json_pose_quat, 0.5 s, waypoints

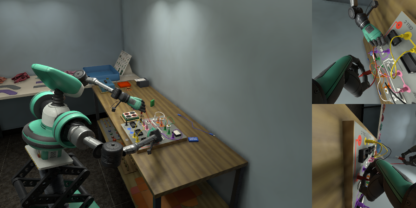R 575 -337 847, 77 11 -63, -14 99 0, 0, tips 17 35 106, 18 55 109, 6 45 62, -10 43 55, -22 42 51. L 578 -185 1001, 75 6 -65, -9 100 -1, 1, tips 20 -35 106, 20 -56 108, 6 -45 63, -10 -44 55, -22 -42 51. Base. Camera -282 -1261 1667, 61 68 -41, 74 -67 0
{"right": {"position": [0.575, -0.337, 0.847], "rotation": [0.428, -0.065, 0.901, 0.031], "gripper": 0.000, "thumb": [0.017, 0.035, 0.106], "index": [0.018, 0.055, 0.109], "middle": [0.006, 0.045, 0.062], "ring": [-0.010, 0.043, 0.055], "little": [-0.022, 0.042, 0.051]}, "left": {"position": [0.578, -0.185, 1.001], "rotation": [0.415, -0.042, 0.909, 0.016], "gripper": 0.001, "thumb": [0.020, -0.035, 0.106], "index": [0.020, -0.056, 0.108], "middle": [0.006, -0.045, 0.063], "ring": [-0.010, -0.044, 0.055], "little": [-0.022, -0.042, 0.051]}, "base": [0.000, 0.000, 0.000]}

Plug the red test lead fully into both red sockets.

{"right": {"position": [0.574, -0.342, 0.833], "rotation": [0.425, -0.066, 0.902, 0.029], "thumb": [0.020, 0.055, 0.094], "index": [0.024, 0.036, 0.095], "ring": [-0.010, 0.044, 0.055], "little": [-0.021, 0.041, 0.052]}, "left": {"position": [0.578, -0.186, 1.000], "rotation": [0.412, -0.048, 0.910, 0.015], "gripper": 0.000, "thumb": [0.021, -0.042, 0.102], "index": [0.021, -0.049, 0.104], "ring": [-0.010, -0.043, 0.055]}}
